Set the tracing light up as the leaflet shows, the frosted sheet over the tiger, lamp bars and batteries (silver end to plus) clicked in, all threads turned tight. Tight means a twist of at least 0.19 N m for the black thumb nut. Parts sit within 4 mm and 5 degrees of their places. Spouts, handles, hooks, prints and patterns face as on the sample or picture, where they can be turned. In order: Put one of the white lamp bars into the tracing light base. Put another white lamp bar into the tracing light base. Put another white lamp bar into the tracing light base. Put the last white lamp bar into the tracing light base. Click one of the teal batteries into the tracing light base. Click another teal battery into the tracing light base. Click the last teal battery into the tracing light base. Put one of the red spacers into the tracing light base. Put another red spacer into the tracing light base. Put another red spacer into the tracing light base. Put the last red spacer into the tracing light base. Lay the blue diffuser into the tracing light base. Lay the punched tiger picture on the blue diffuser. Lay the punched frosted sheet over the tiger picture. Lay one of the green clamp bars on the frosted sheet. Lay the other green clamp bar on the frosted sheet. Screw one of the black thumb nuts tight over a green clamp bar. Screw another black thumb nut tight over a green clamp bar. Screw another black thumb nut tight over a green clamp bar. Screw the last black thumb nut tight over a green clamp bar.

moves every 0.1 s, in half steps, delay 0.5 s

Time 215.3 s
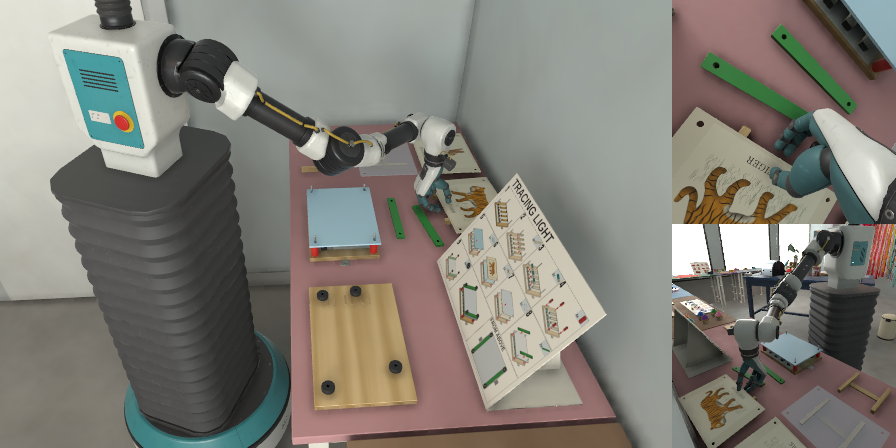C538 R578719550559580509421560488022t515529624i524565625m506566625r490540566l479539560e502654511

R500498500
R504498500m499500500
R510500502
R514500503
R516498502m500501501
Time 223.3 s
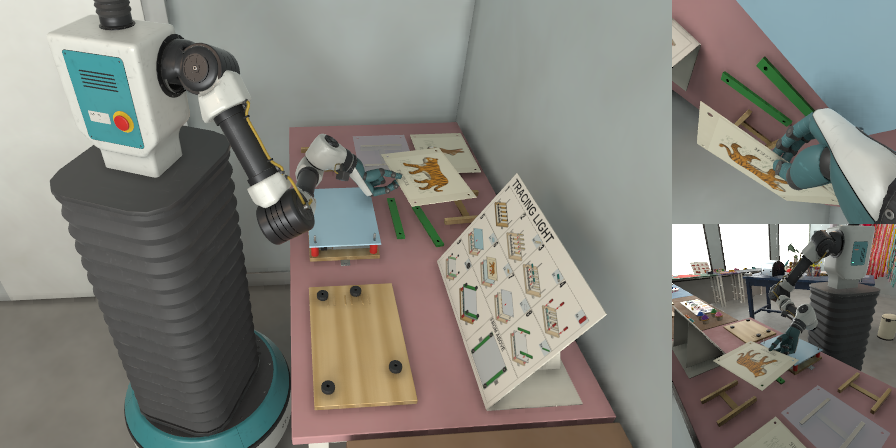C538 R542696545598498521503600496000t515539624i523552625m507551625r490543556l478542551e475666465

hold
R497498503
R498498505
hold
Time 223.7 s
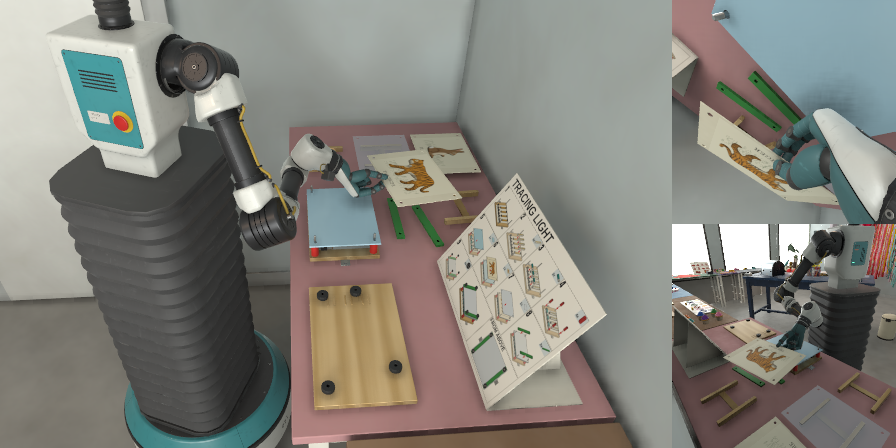C538 R534696544597499522502600495000t515539624i523552625m507551625r490543556l478542551e467669464

hold
hold
B499503499
B497510495
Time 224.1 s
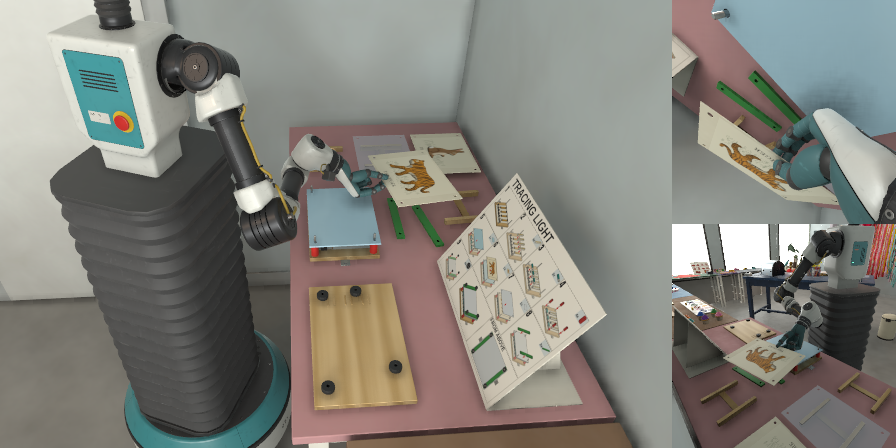C538 R534696544597499522502600495000t515539624i523552625m507551625r490543556l478542551e466670464

B495520490
B492531485
R488494503 B489540480
B487547476
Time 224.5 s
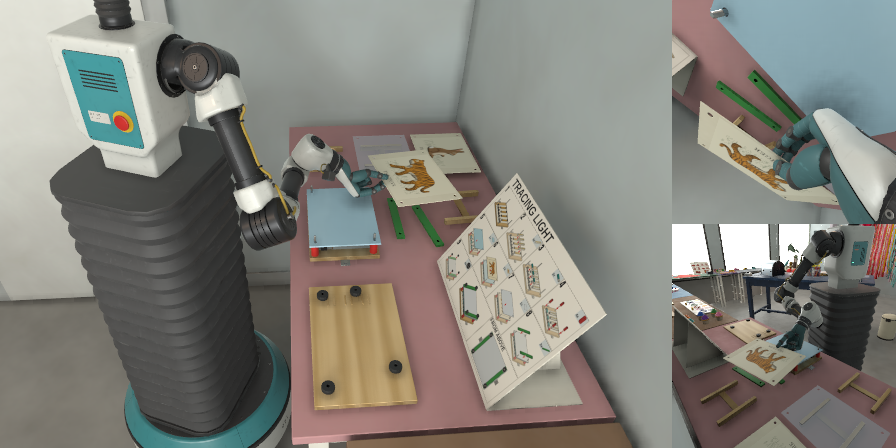C538 R535696544598499522502600495000t515539624i523552625m507551625r490543556l478542551e466670464

B487552474
B486554473
B486553473
B487550474
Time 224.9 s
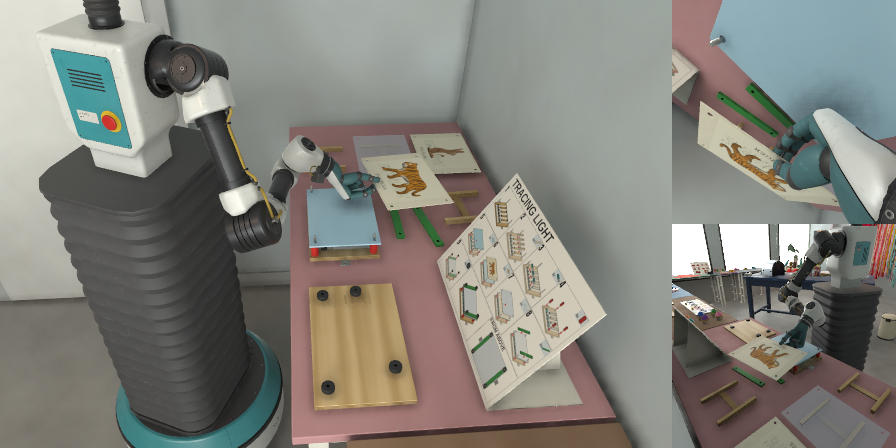C538 R524696539598499518502600495000t515539624i523552625m507551625r490543556l478542551e451671462

B489545477
B491537481
B493528486
B495517491
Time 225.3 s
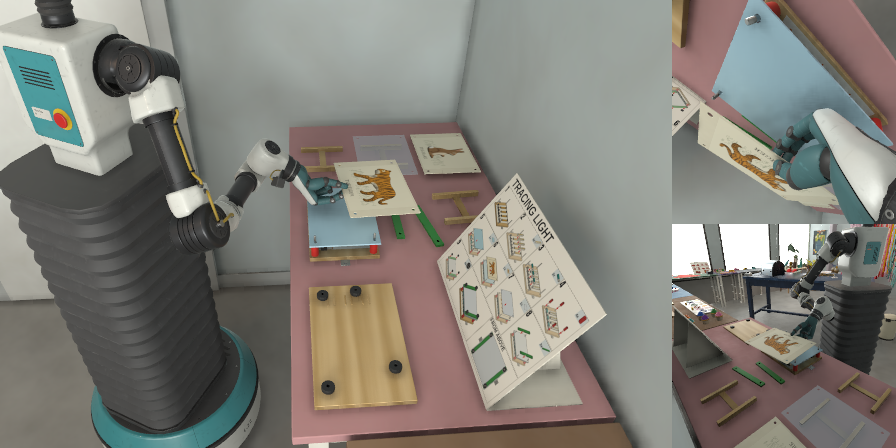C538 R502696531599499511502600495000t515539624i523552625m507551625r490543556l478542551e425670459

hold
hold
hold
hold
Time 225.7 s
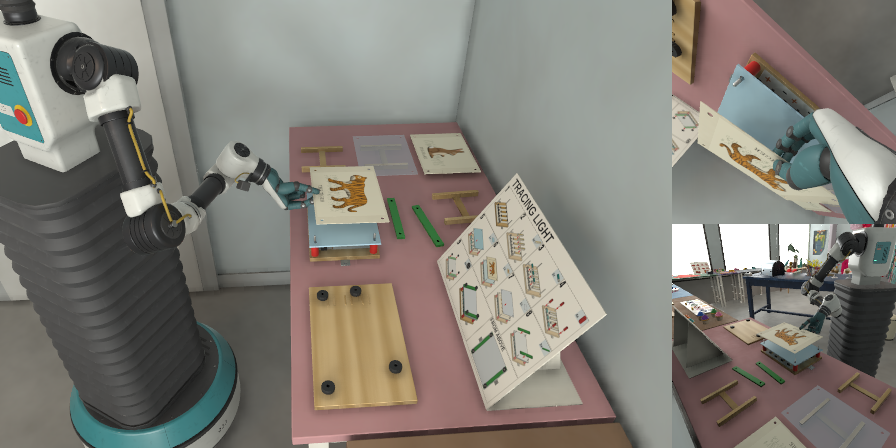C538 R486696526600499505502600495000t515539624i523552625m507551625r490543556l478542551e406670459

hold
hold
hold
hold
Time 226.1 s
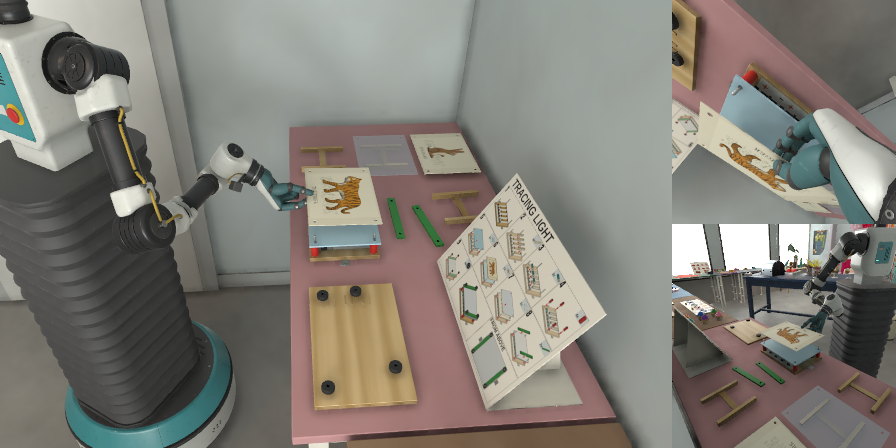C538 R486696525600499504501600495000t515539624i523552625m507551625r490543556l478542551e404670459

hold
R501512502
R499524503
R499530503
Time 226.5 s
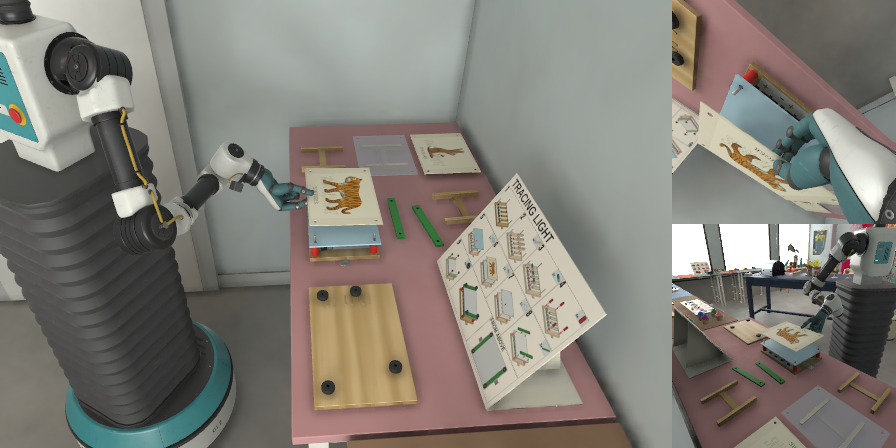C538 R485696525600499504501600495000t515539624i523552625m507551625r490543556l478542551e403670459

R499524503
R499514503501500502500
R499506503
hold
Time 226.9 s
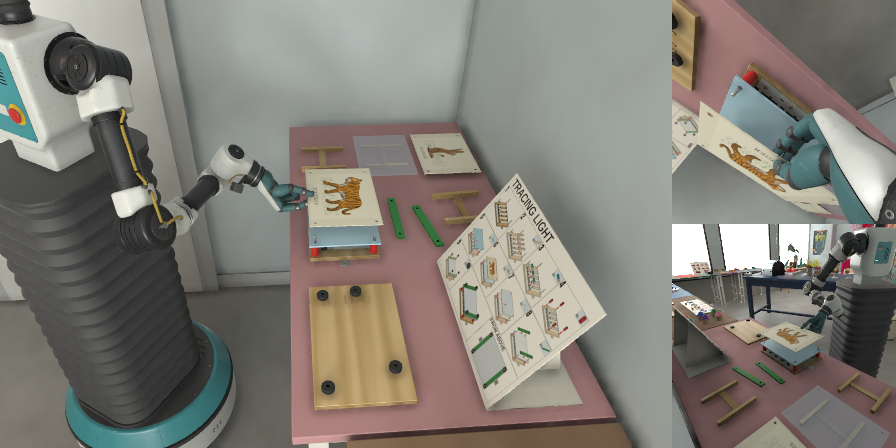C538 R485698525600499504501600495000t515539624i523552625m507551625r490543556l478542551e402671459

hold
hold
hold
hold
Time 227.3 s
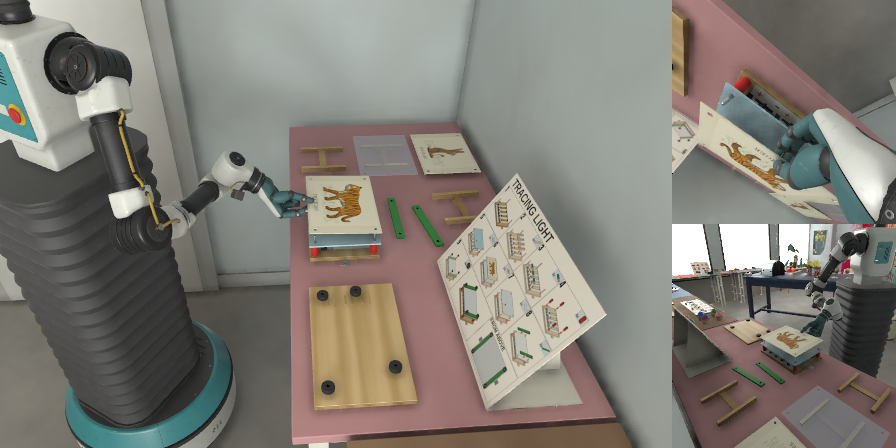C538 R485702525600500504501600495000t515539624i523552625m507551625r490543556l478542551e400672460

R498496501
hold
hold
hold
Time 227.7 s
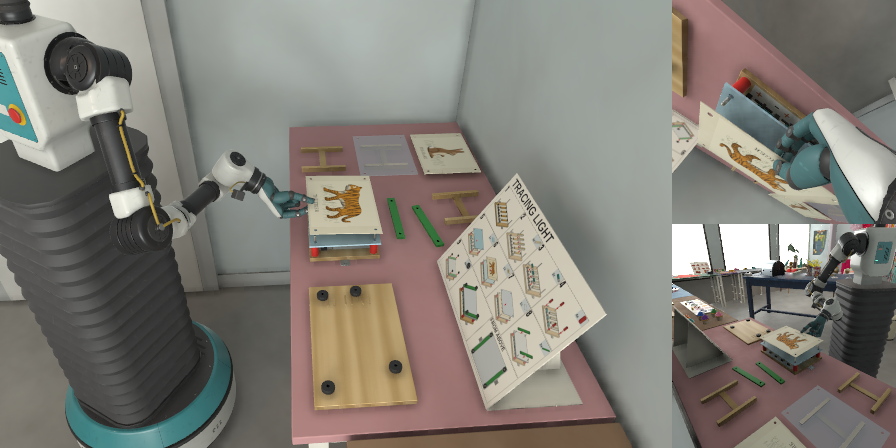C538 R485702525600500504500600495000t515539624i523552625m507551625r490543556l478542551e400672460

R500502504496502502500
R499506507493504505500
R499506507495502509500
R500502506498500510500
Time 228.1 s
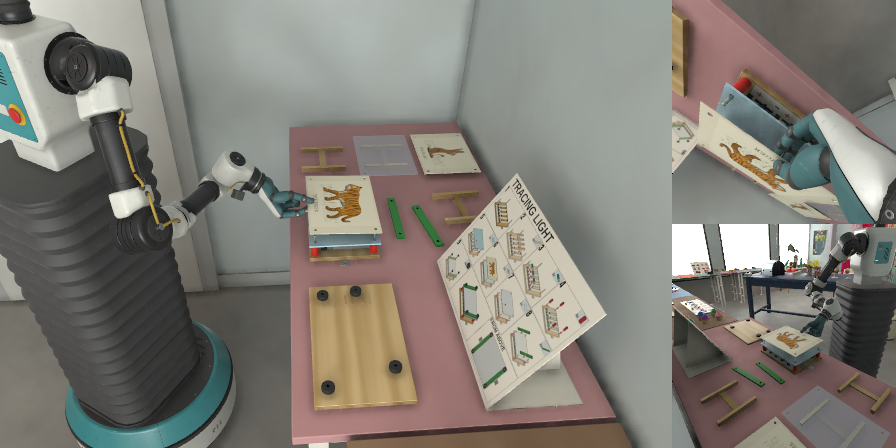C538 R485702525600500504500600495000t515539624i523552625m507551625r490543556l478542551e400672460

R502502504499500509500
R501500502499500509500
hold
R499498503499500503500
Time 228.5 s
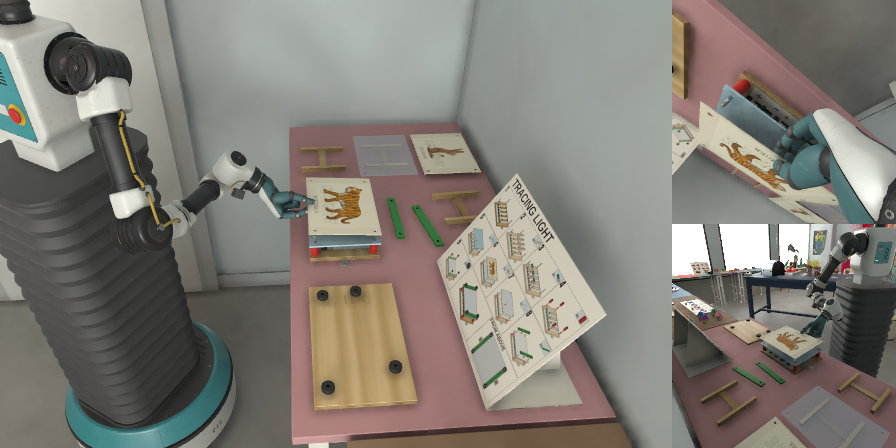C538 R485703525600503503497600492000t515539624i523552625m507551625r490543556l478542551e400673463

hold
hold
hold
R501498502500502515500t499510496i500498499m499496498
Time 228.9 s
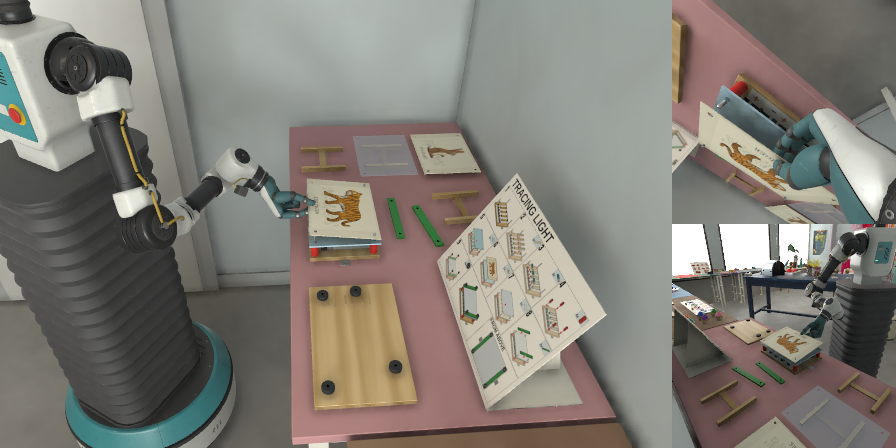C538 R485704525600508503492599492000t515539624i523552625m507551625r490543556l478542551e402673462

R501498502498502531500t499509497i500498500m499497499
R502496504497500540500t499508497
R502500504498500542500t500507498i500498500
R502500504500500541500m500497499
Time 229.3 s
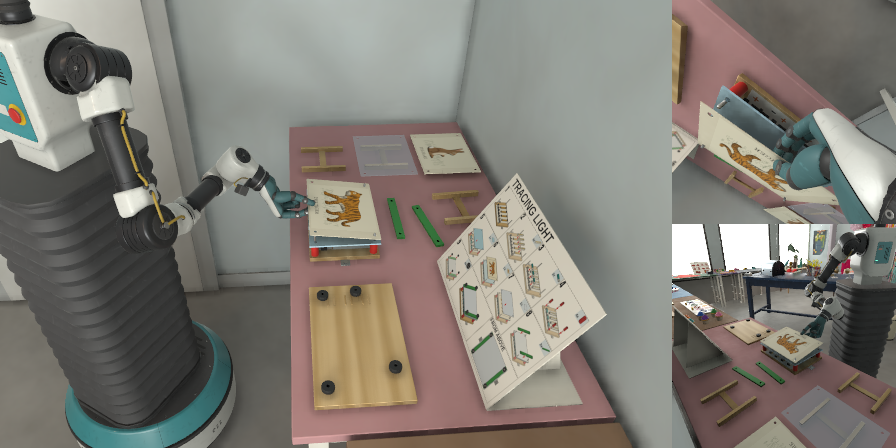C538 R485704525600509503491599492000t515539624i523552625m507551625r490543556l478542551e402672462

R502500504500500541500t500506498
R502502504498500542500
R502502504498500542500i499498499r500499501l500499501
R502502504498500542500
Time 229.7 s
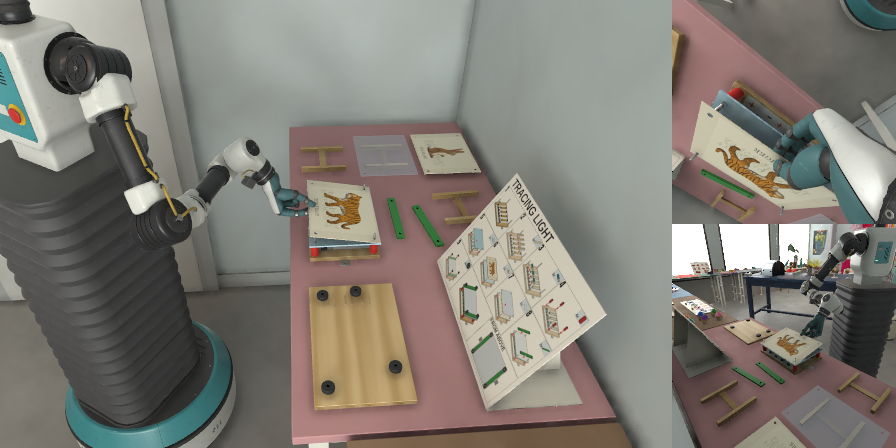C538 R485705525596528502472596491000t514540623i524553625m506551625r490543556l478542551e411668461

R502502504498500542500
R501504502499502529500
Ri500499499m500499499l501500500
hold
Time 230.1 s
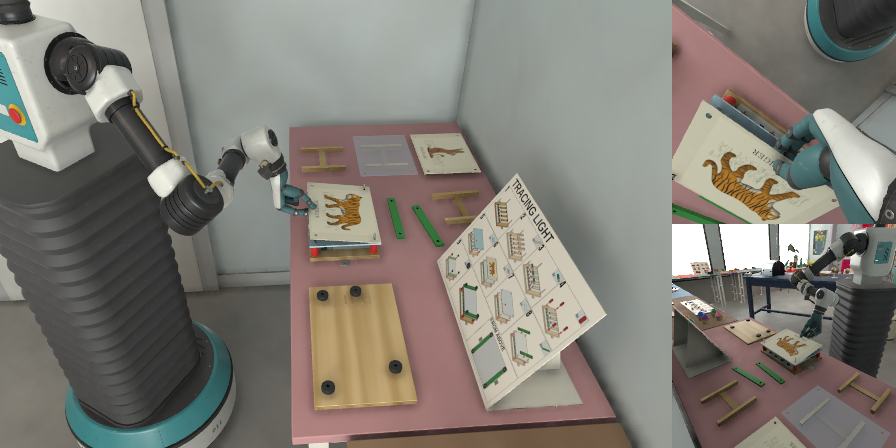C538 R485707525583556502445583490000t514539624i524553625m506551625r490543556l478542551e435647458

hold
R498506501t500505499i500499500m500499500
R496506502t500501500i500500501m500499500l499500500
R492504501t500498500i500502500m500502500
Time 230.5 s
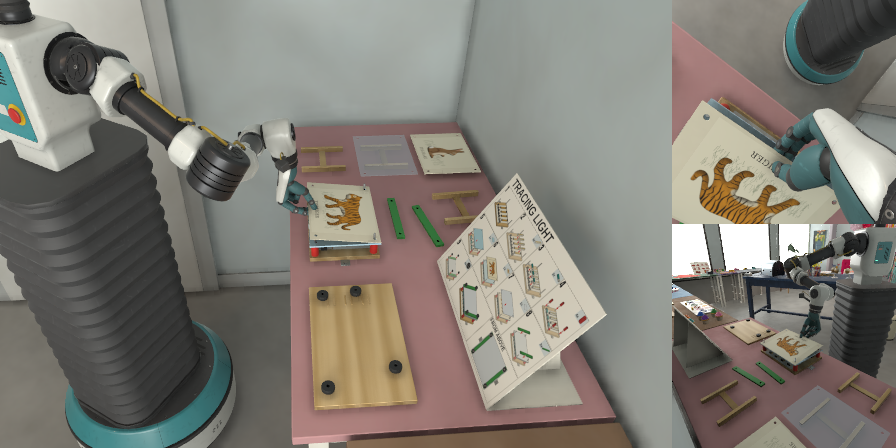C538 R485707526572570501431571490000t515536624i523552625m506550625r490542557l478541552e446632460

R489502500t500497500i500505500m500505500
R488498498t500492499i500512500m500515500r500499502l501500501
R483494501t500493499r500499504l502498503e538414519
R484492504t500497499l501499503e534428520
R489496505t500501500i500503500r500497504l501497504e516466513
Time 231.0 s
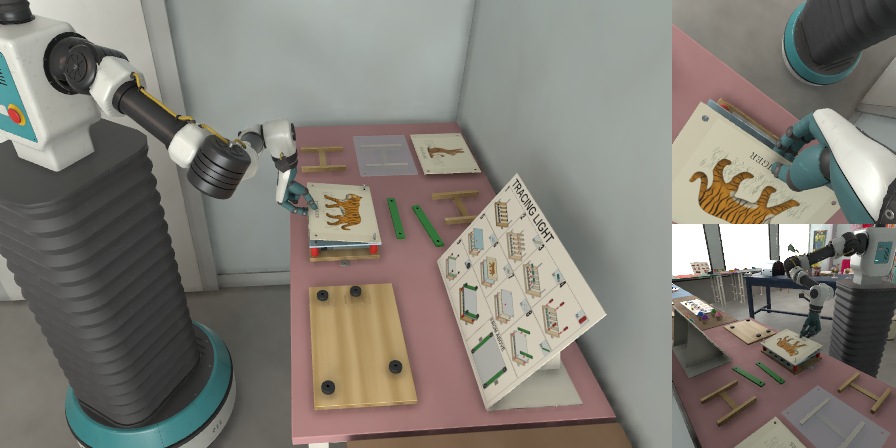C538 R484707526571570501430571490002t515534625i524553625m506550625r490542557l478541552e446632460

R497498503501500502500r500498504l500499505
hold
Rr500500502
Rr500500502
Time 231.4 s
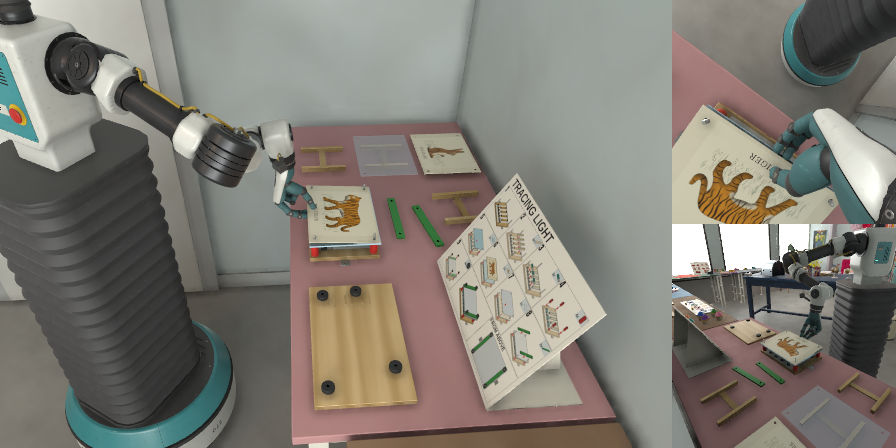C538 R482707525571570501430571490022t515526624i524563625m506564625r490541559l478540553e452619462

hold
R497496503r500501501e494512496
R496488512r500501501e472564484
R497478523e460600486
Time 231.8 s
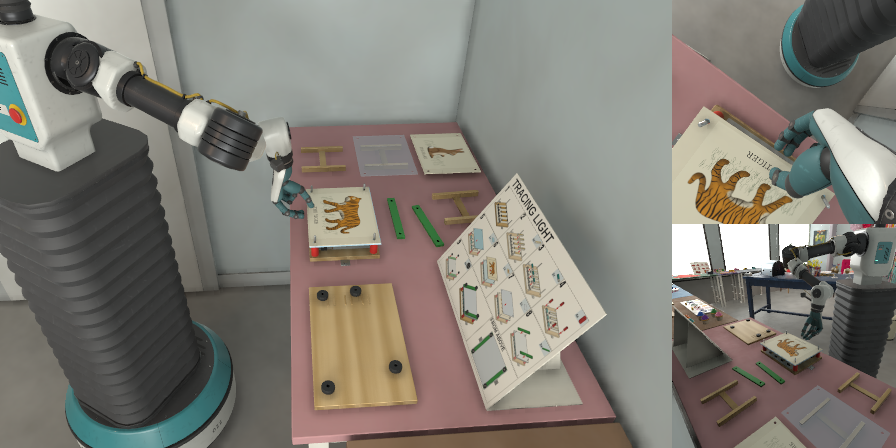C538 R481707525571571501430570490022t515528624i524565625m506565625r490539564l478539558e452618462

R494472533e458608498
R495472541500498496500
R495476550501498493500
R493480557504498490500
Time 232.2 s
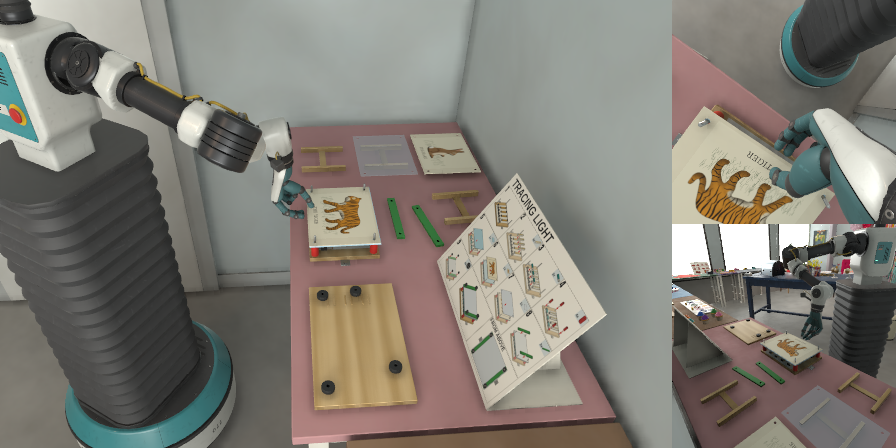C538 R481706526571571501430570490022t515528624i524565625m506565625r490540565l478539559e450622461

R491482568505498485500
R490484576506498482500
R491486588508498482500
R499488598507496480500
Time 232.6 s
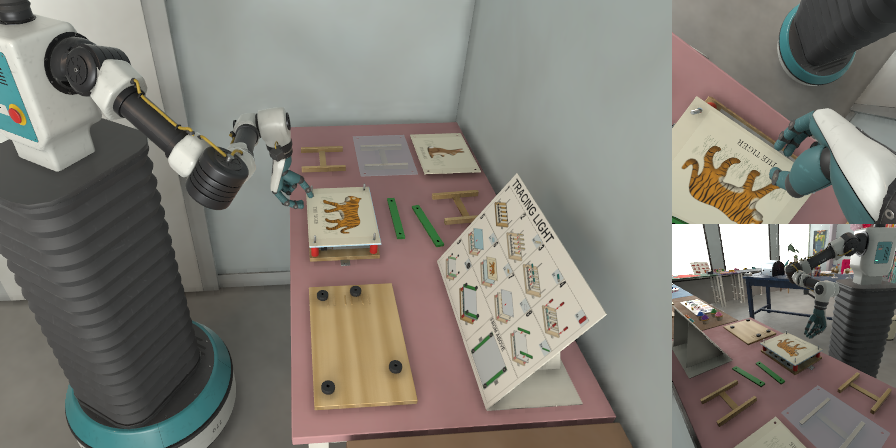C538 R481702533572570503431572490022t515528624i524565625m506565625r490540566l478539559e440647464

R510492608507496484500
R524498616502498490500
R535502616
R541508615
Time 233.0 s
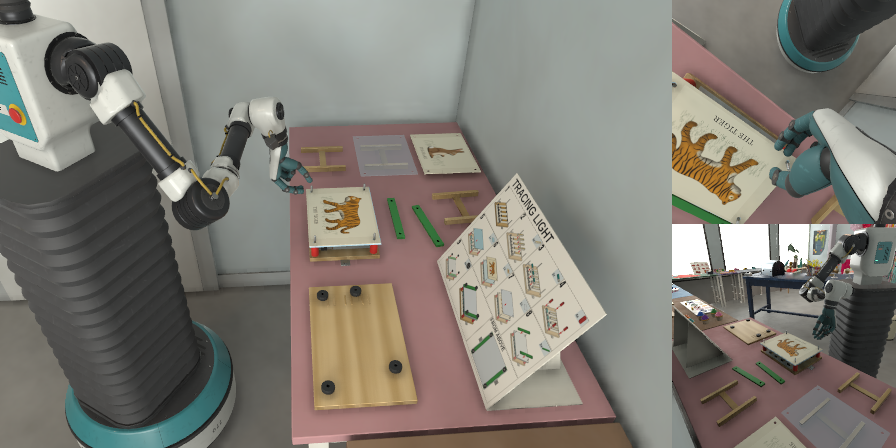C538 R480698547578562507438578492022t515528624i524565625m506565625r490540566l478539559e424672484

R544512607
R546516600
R540514585
R530512568
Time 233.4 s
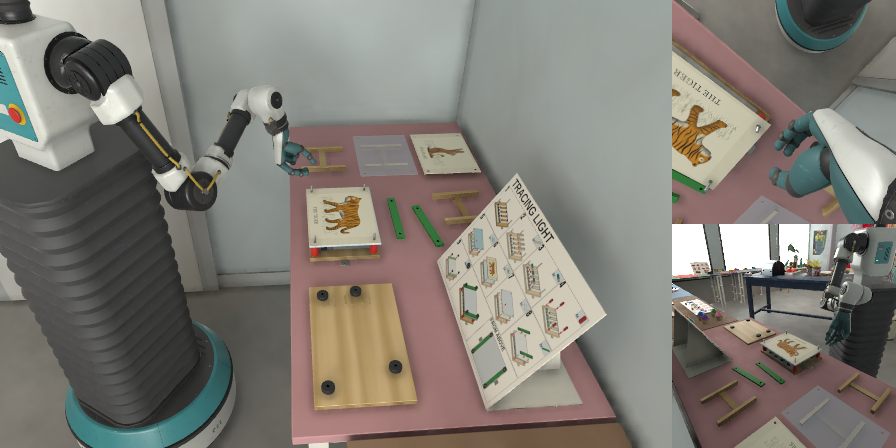C538 R483698566582556509444583493022t515528624i524565625m506565625r490540566l478539559e414679507

R520508544
R510504520
hold
R497498497
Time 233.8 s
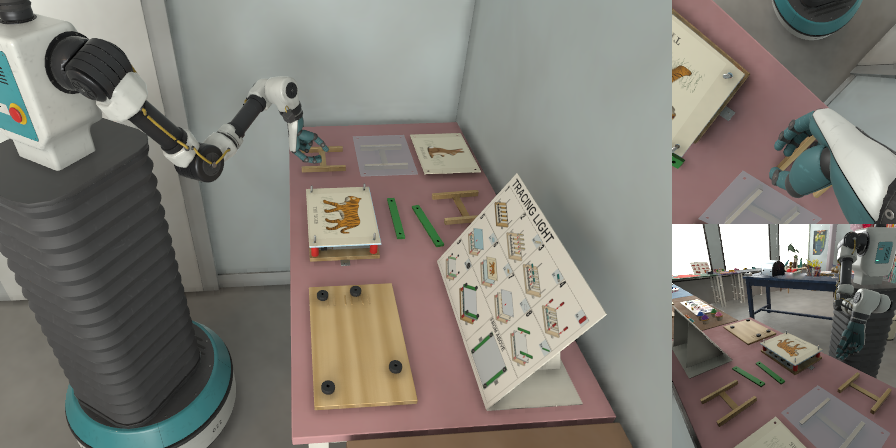C538 R493701589582556509444583493022t515528624i524565625m506565625r490540566l478539559e416672536

hold
hold
hold
hold
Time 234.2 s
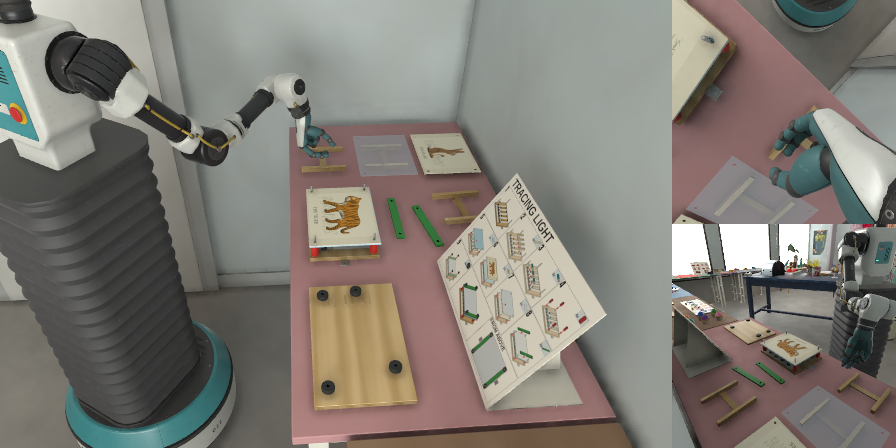C538 R496702595582556509444583493022t515528624i524565625m506565625r490540566l478539559e417668541

R497496497
hold
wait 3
B505500499
B514499498
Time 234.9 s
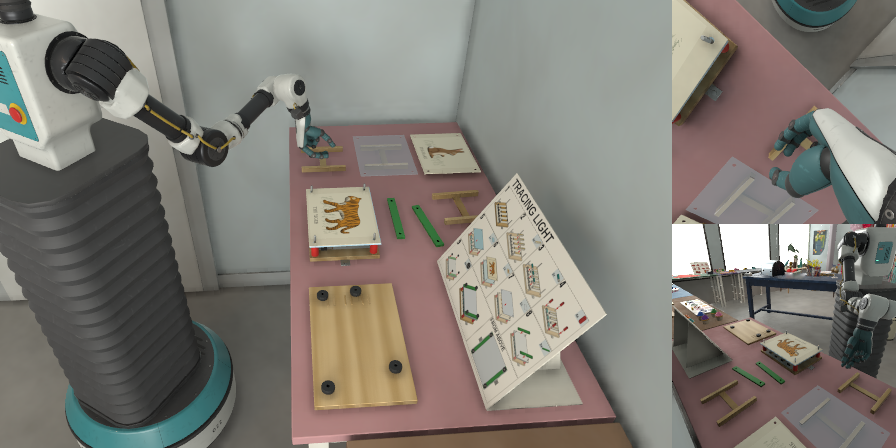C538 R496702595582556509444583493022t515528624i524565625m506565625r490540566l478539559e417668541

B524499496
R502502506 B533499494
B539499493
B543498493
B543498492
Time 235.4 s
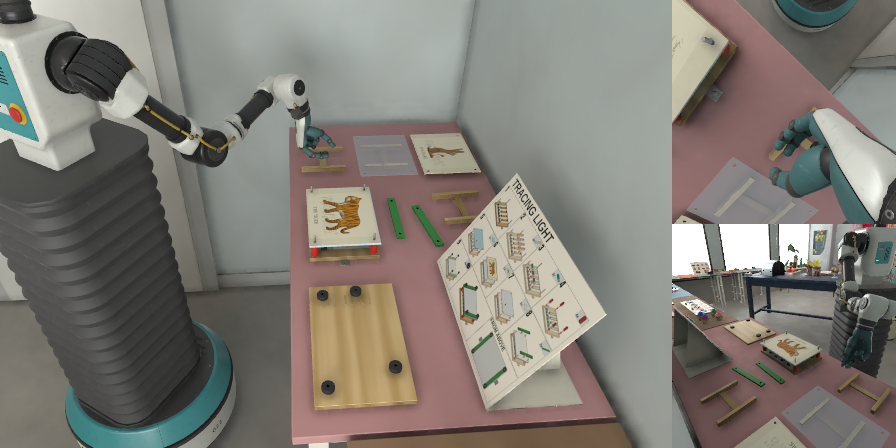C538 R496702595582556509444583494022t515528624i524565625m506565625r490540566l478539559e418668543

B541498492
B536498493
B528498495
B519499497
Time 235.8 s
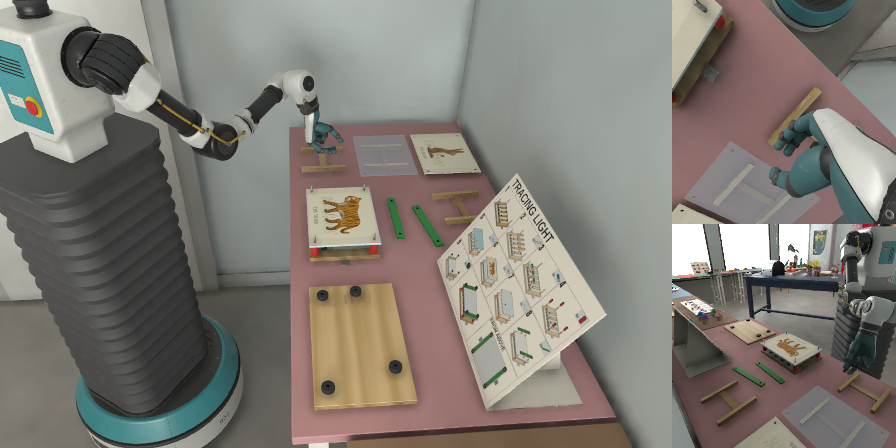C538 R505702605582556508444583494022t515528624i524565625m506565625r490540566l478539559e426668554

B509500499
hold
hold
hold
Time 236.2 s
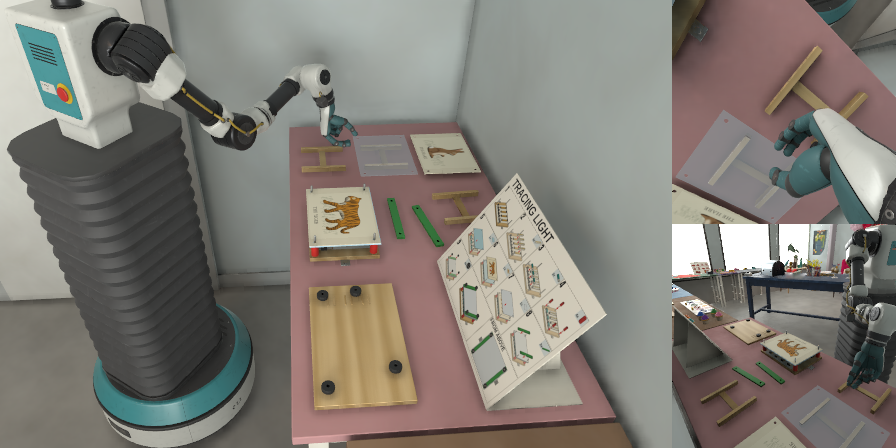C538 R515703616583556506444583495022t515528624i524565625m506565625r490540566l478539559e435669565

hold
hold
hold
hold
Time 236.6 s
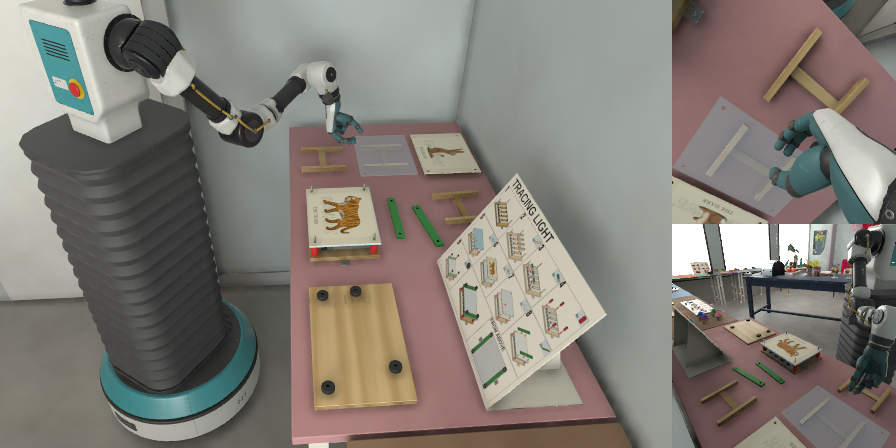C538 R517702617583556506444583496022t515528624i524565625m506565625r490540566l478539559e436669567

hold
hold
hold
R500508500499500513500
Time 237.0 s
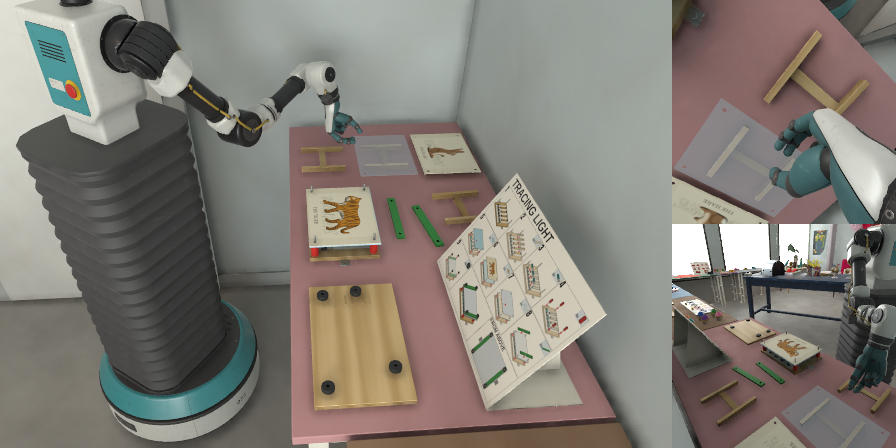C538 R517702618583556506444583496022t515528624i524565625m506565625r490540566l478539559e436668567

R500522500497500525500
R502528499498500531500
R501530497499500533500
R501526497499500533500
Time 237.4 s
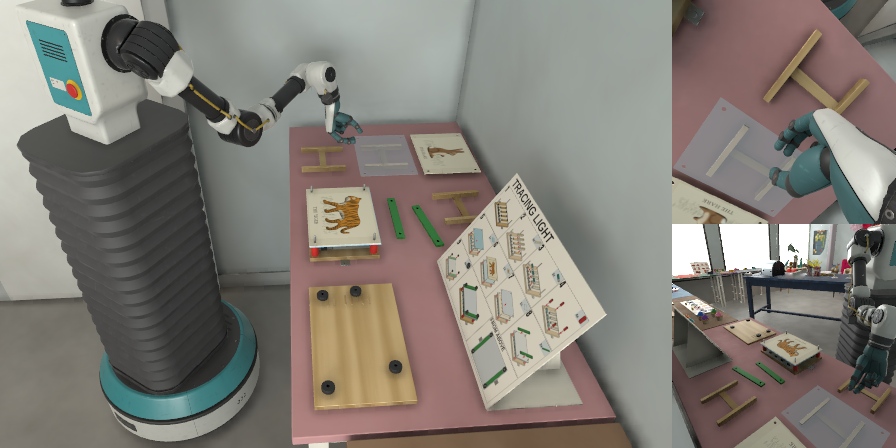C538 R517702618583556506444583496022t515528624i524565625m506565625r490540566l478539559e436669567

R501524497498500531500
R499514498499500520500
hold
hold
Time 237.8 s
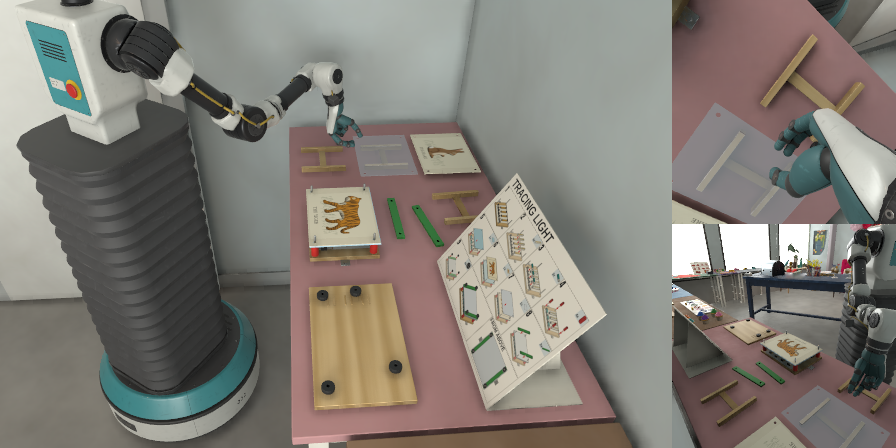C538 R517707618575566505434575495022t515528624i524565625m506565625r490540566l478539559e440665569

hold
hold
hold
hold
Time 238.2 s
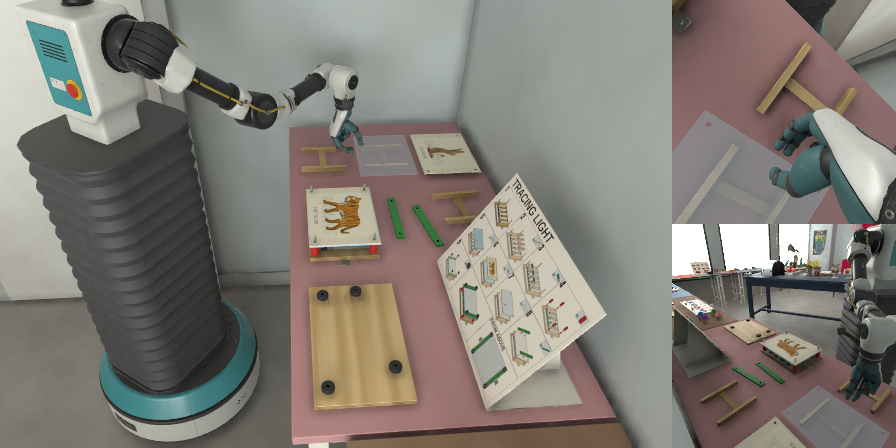C538 R517713617560580504420560494022t515528624i524565625m506565625r490540566l478539559e447658572

R497494499
hold
hold
hold
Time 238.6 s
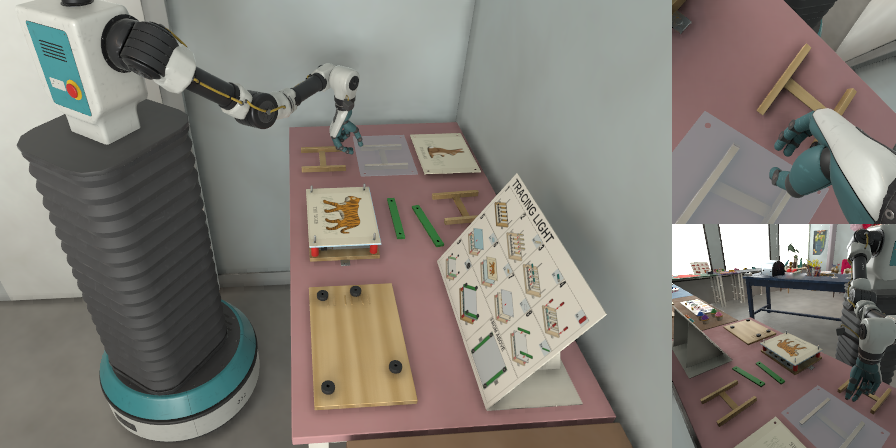C538 R517713617560580504420560494022t515528624i524565625m506565625r490540566l478539559e447658572

R497510503
R497522508
R499528507
R501524502
R502518499
R504512500
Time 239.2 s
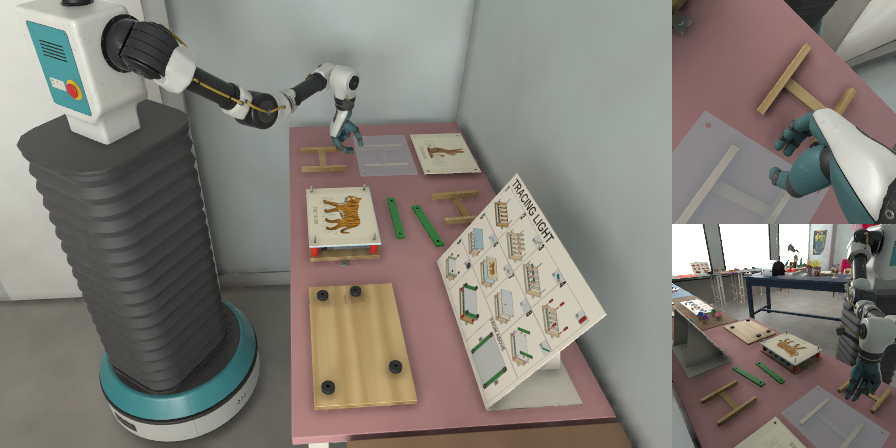C538 R517713617560580504420560494022t515528624i524565625m506565625r490540566l478539559e447658572

R509506501
R513502501
R515500500m500501501
R517498499
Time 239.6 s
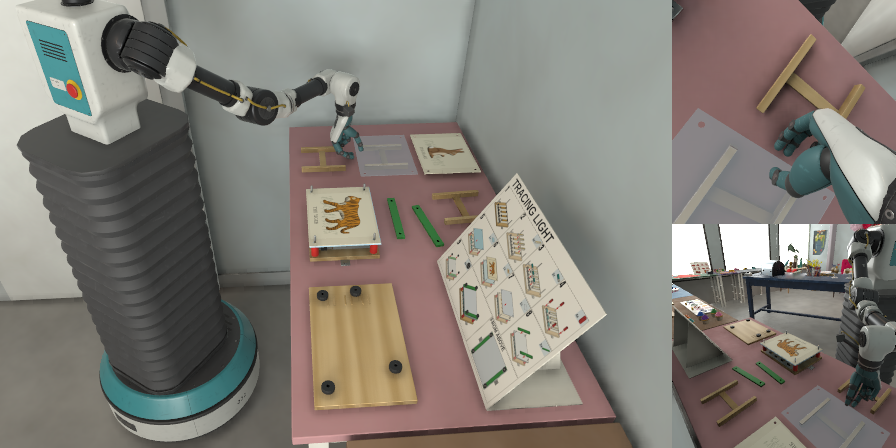C538 R518718618560580504420560494022t515528624i524565625m506565625r490540566l478539559e447656574

R510498498m500502501
Rm500503501
hold
hold
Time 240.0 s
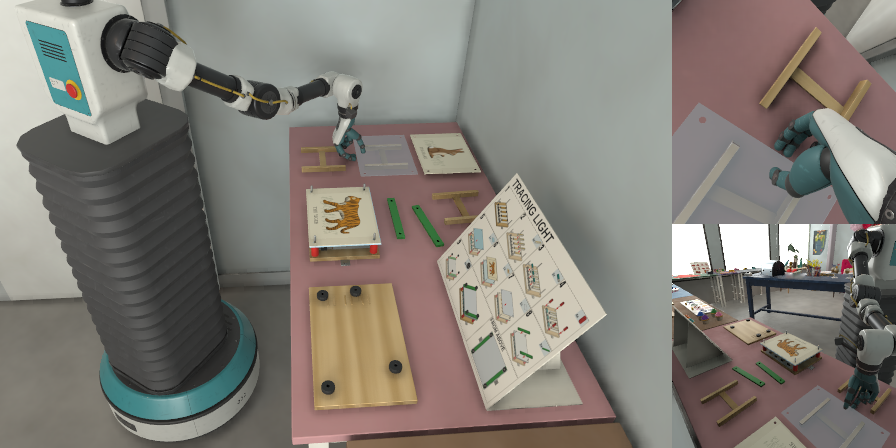C538 R520720619560580505420560494021t515528624i524565625m506564624r490540566l478539559e448653576

Rt500505500i500496500m500497501
Rm500496500
Rt500505500i500495500m500495500
Rt500504500i500495500m500495500
R497496499t500504500i500495500m500495500
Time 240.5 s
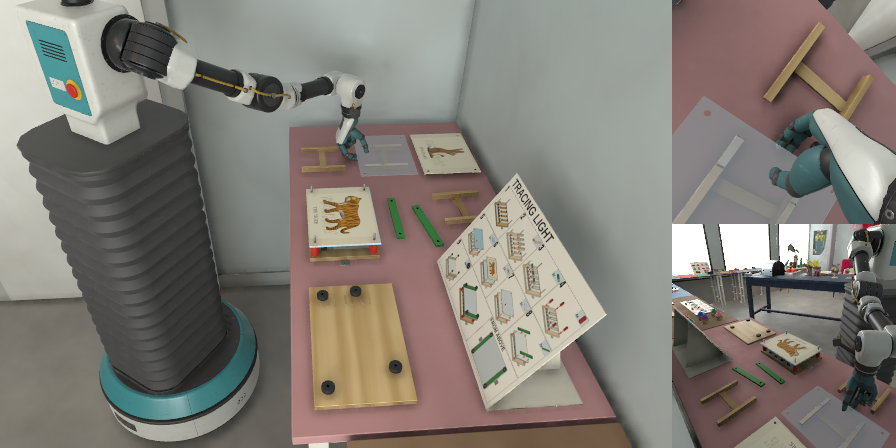C538 R522720619560580505420560494021t515528624i524565625m506564625r490540566l478539559e450649578

Rt500504500i500495500m500495500
Rt500499500i499500500m500495500
Rt500503499i499498499m500499499
Rt501508497i499496498m500498498r500500499l501500499
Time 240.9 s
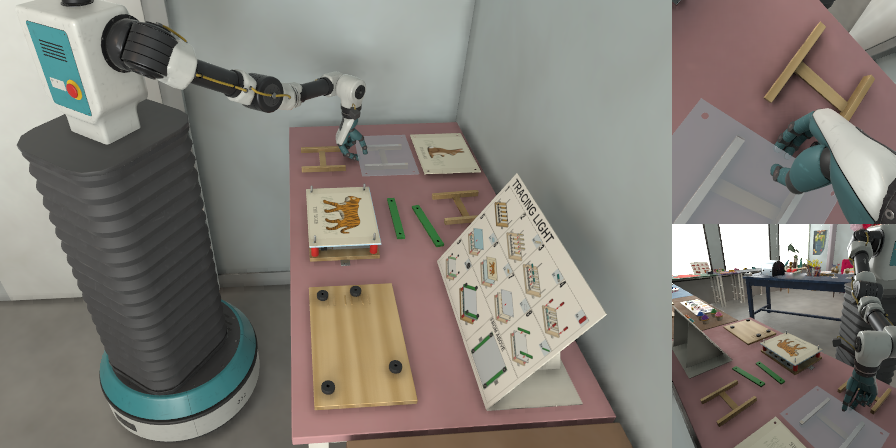C538 R522720619560580504420560494012t515533624i524561625m506560625r490540566l478539559e450649578

Rt501513496i499494498m500497497r500500497l501500497
Rm500496497
Rt501509497m500495497r500500497
Rt501507498i499494498r500500497l501501498
Rl501501498
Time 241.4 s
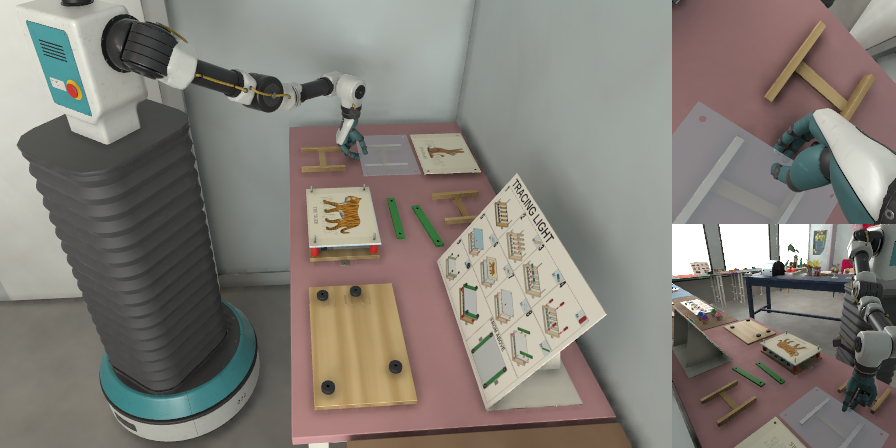C538 R522720619560580504420560494007t515534625i523558626m506555626r490540566l478539559e450649579

Rr500500497l500500498
Rr500500497l500500498
hold
Rr500501498l500501498
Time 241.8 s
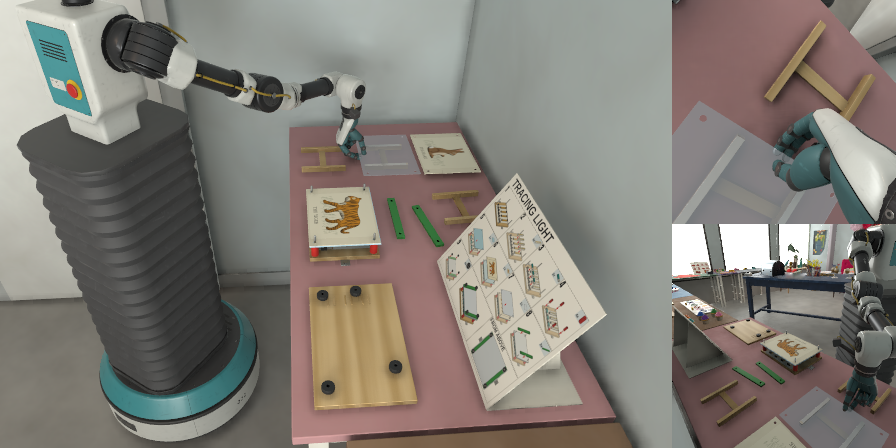C538 R522720619560580504421560494003t515539623i523558625m507556625r490540563l479539556e450649578

R495496498
hold
Rr499501498l500501499
hold
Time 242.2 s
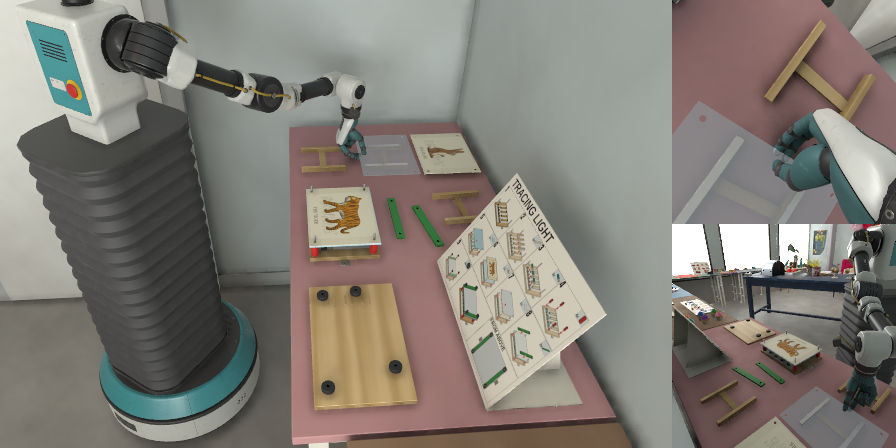C538 R522720619560580504421561494003t515539623i523557625m507556625r490540560l479540554e450649578

hold
R495492498502500488500t501508497i499493497m499494497r500502499
R493490499503500475500
R490490496503500464500
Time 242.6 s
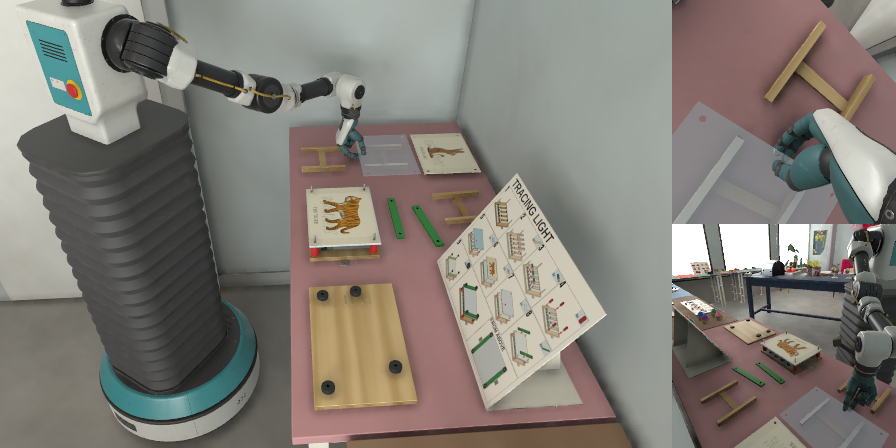C538 R522720619560580504421561494003t515539623i523557625m507556625r490541557l478541551e450649578

R490486498503500460500i499495499
R491486499502500458500
R494486500504500457500
R494488500503500455500
R495488498503500455500
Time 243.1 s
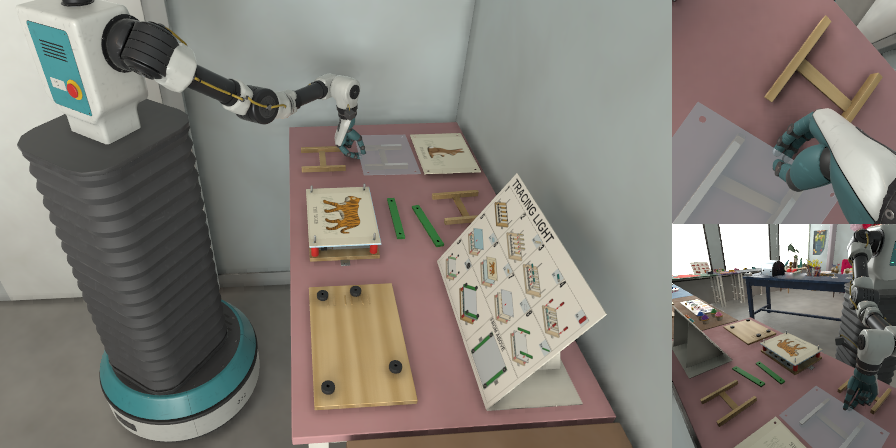C538 R522719619568573505427568495001t515539623i523556624m506555624r490543556l478541551e447655575

R495488498503500455500
R495488498503500455500
R496488500503500455500
R496490500503500455500m500497499
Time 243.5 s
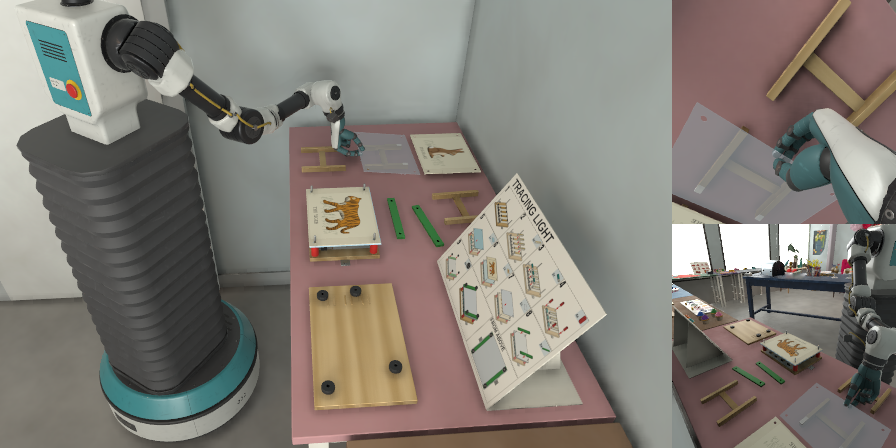C538 R522716619588548506452588497000t515541622i523554624m506554624r490543556l478541551e435669567

R497488499503500455500
R497486499503500455500
R496474500503498464500
R496458500
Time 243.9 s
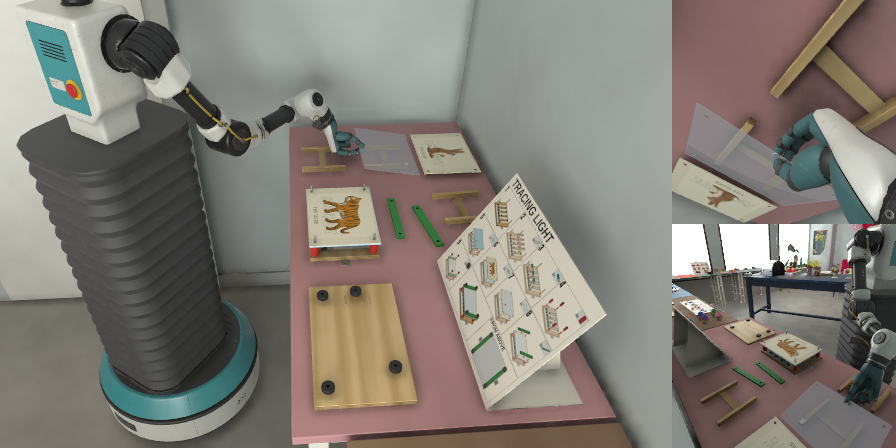C538 R522714618597524507476597498000t515541622i523553624m506553623r490543556l478541551e428674564

R497440499
R498434501
R497448499
R497470499
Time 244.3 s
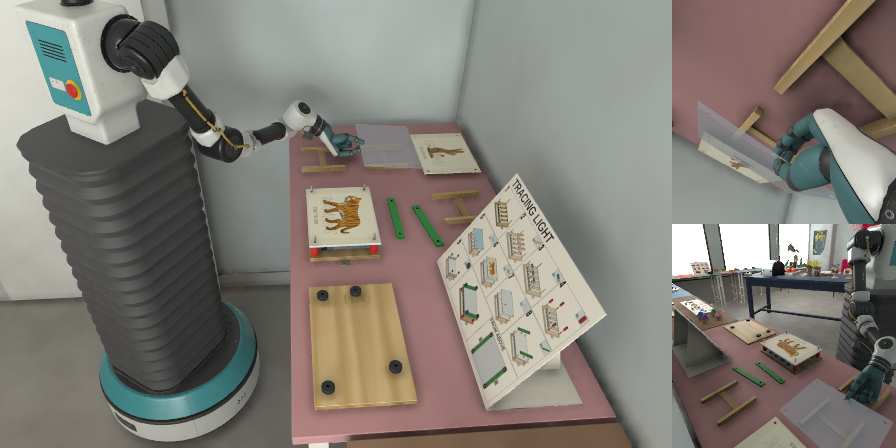C538 R522710619599492507508600501000t516540623i523553624m506553623r490543556l478541551e422678560

hold
hold
hold
hold
